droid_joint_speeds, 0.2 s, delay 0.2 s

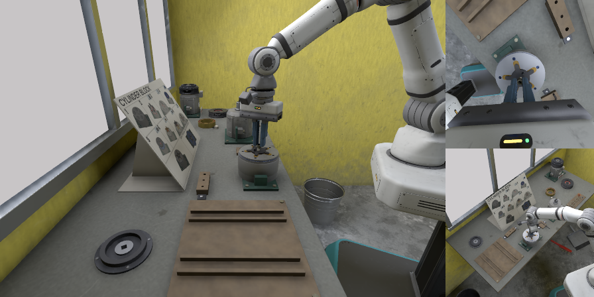R joints -34 28 96 0 56 128, 514 306 111, -1 0 -100, 100 -7 -1, 11. Torso joints 435. Base. Camera 321 922 369, 42 -81 -40, -89 -45 -1

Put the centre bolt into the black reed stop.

[0.00, 0.02, 0.02, 0.00, -0.04, 0.00, 0.93, 0.000, 0.000, 0.000, 0.00]
